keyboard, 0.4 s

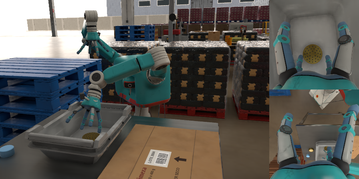R -251 172 1459, 0 100 0, 48 0 -88, 126, tips 0 -73 123, 93 0 111, 0 72 123, -94 0 110. L -218 420 951, -23 81 -54, -87 -42 -26, 126, tips 0 78 121, 78 0 120, 0 -63 127, -63 0 126. Camera 1446, -1 27 96, 100 2 0

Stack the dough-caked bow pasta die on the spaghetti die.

L> a38 r84 w4 k2 j1 x1 middle 0 -11 -4 ring -10 0 -5
